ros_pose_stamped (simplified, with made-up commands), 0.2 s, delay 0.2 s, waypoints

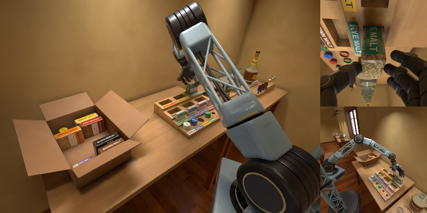R 449 -804 160, -24 -52 -82, 89 -46 3, 43, tips 0 -35 177, 30 41 178, 0 31 180, -30 41 178. Base. Camera 231 338 667, 32 -78 -54, -91 -40 5
pose: {position: {x: 0.4488, y: -0.8037, z: 0.1602}, orientation: {x: 0.816, y: 0.493, z: -0.250, w: 0.169}}
gripper: {position: 0.0426}
thumb: {thumb_x: 0.0000, thumb_y: -0.0353, thumb_z: 0.1765}
index: {index_x: 0.0303, index_y: 0.0408, index_z: 0.1780}
middle: {middle_x: 0.0000, middle_y: 0.0307, middle_z: 0.1796}
ring: {ring_x: -0.0303, ring_y: 0.0410, ring_z: 0.1783}
base: {forward: 0.0000, left: 0.0000, turn_left: 0.000}

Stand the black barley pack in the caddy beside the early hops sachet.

pose: {position: {x: 0.4488, y: -0.8037, z: 0.2042}, orientation: {x: 0.818, y: 0.493, z: -0.246, w: 0.167}}
gripper: {position: 0.0492}
thumb: {thumb_x: 0.0000, thumb_y: -0.0365, thumb_z: 0.1765}
index: {index_x: 0.0303, index_y: 0.0367, index_z: 0.1780}
middle: {middle_x: 0.0000, middle_y: 0.0354, middle_z: 0.1785}
ring: {ring_x: -0.0303, ring_y: 0.0359, ring_z: 0.1784}
base: {forward: -0.0002, left: 0.0000, turn_left: 0.000}
